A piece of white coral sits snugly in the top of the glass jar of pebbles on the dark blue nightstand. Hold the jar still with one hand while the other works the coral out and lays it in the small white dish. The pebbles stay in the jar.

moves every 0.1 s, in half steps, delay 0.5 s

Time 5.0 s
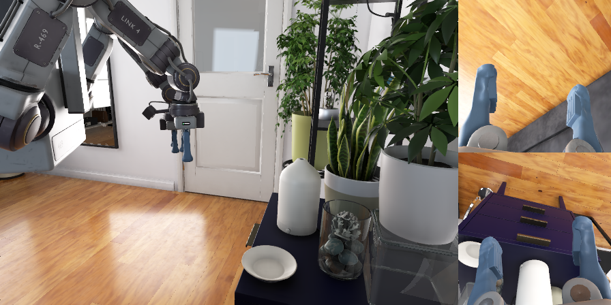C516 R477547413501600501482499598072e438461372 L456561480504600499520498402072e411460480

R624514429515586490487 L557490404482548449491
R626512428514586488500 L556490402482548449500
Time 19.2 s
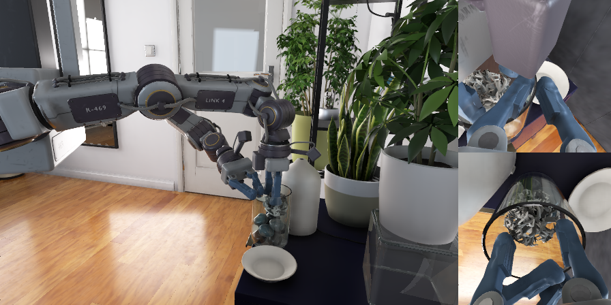C516 R526565394500600500515500401042e467506384 L517561387551536422415511449002e443517462

R499434498
R500452500
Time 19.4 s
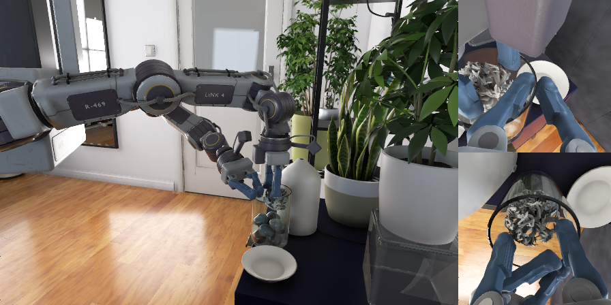C516 R526560394500600500516500401041e466503384 L517561387551536422415511449002e443517462

hold
R498490501
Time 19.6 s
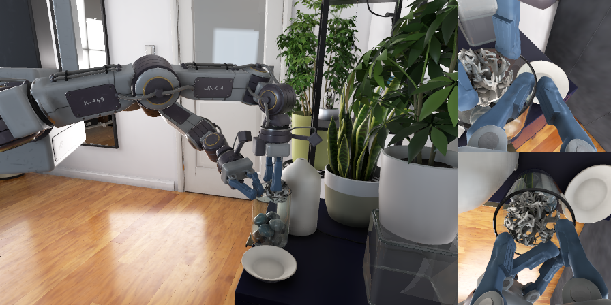C516 R526555394500600500515500401041e466501384 L517561387551536422415511449002e443517462

hold
hold
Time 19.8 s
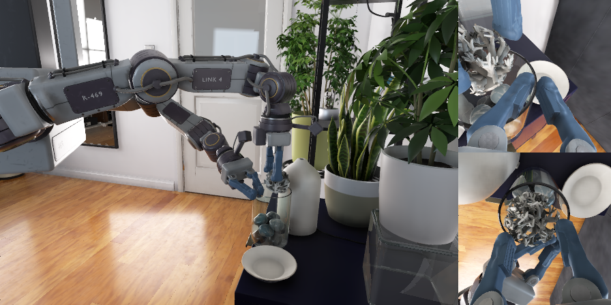C516 R526549394500600500516500401041e465498384 L517561387551536422415511449002e443517462

hold
R498500484500500496500
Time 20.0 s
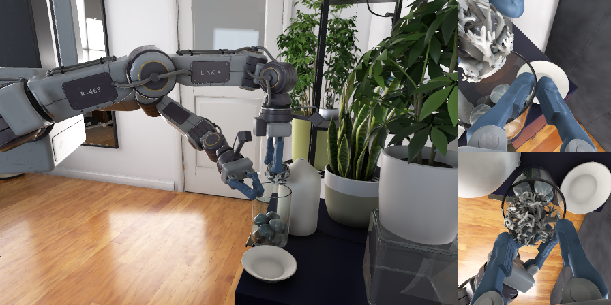C516 R526546394500600500516500401041e464497385 L517561387551536422415511449002e443517462

R491502462501502491500e501468459
R481504436501502487500e499442401
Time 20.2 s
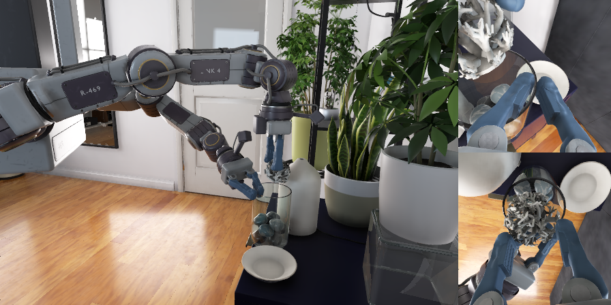C516 R526546394500600500515500401041e464497385 L517561387551536422415511449002e443517462

R474500418502500482500e491430342
R468494409501498476500e475432312
R470492409503496471500e459452310
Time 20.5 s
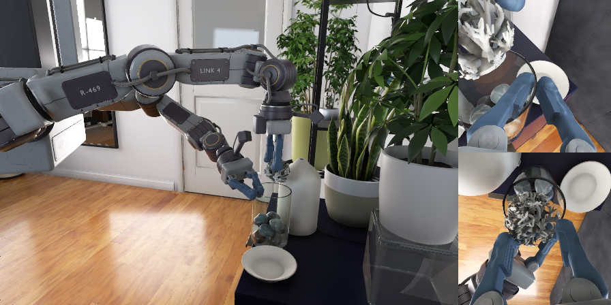C516 R526546394500600500516500401041e464496385 L517561387551536422415511449002e443517462

R470510413504496468500
R473534422505498470500
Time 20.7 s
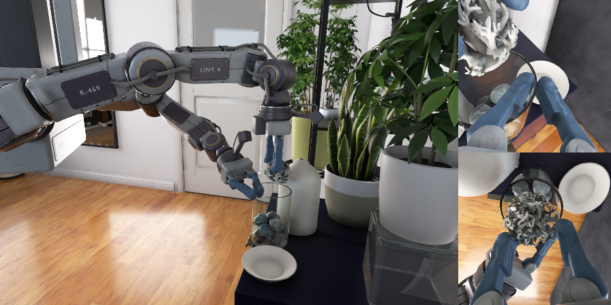C516 R525546392502600501515500401041e464495383 L517561387551536422415511449002e443517462

R480564444507498474500
R487586467506500476500
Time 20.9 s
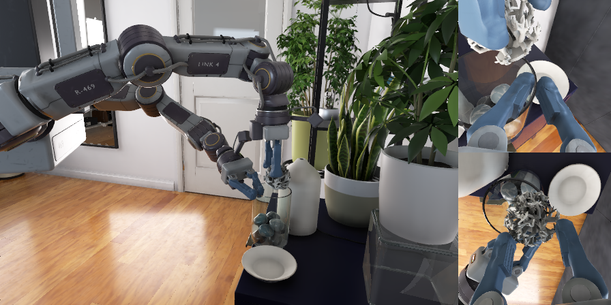C516 R523547383507600501514500401041e464486364 L517561387551536422415511449002e443517462

R494598485505500481500
R498604494503500481500
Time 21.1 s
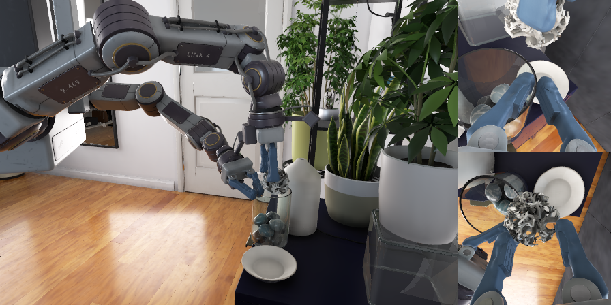C516 R521546378513599501514499401041e462484356 L517561387551536422415511449002e443517462

R499606498502500484500
R500602500502500484500
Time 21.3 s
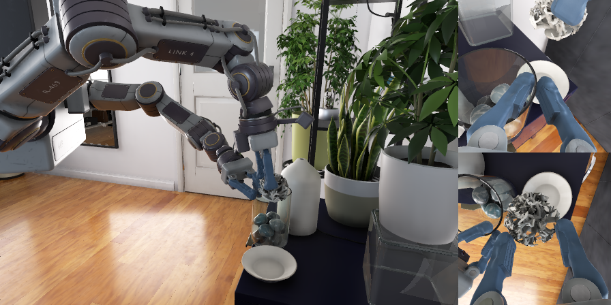C516 R519548371522598503515499401041e458484343 L517561387551536422415511449002e443517462

R500590500502500488500e509550486
R500574500503500490500
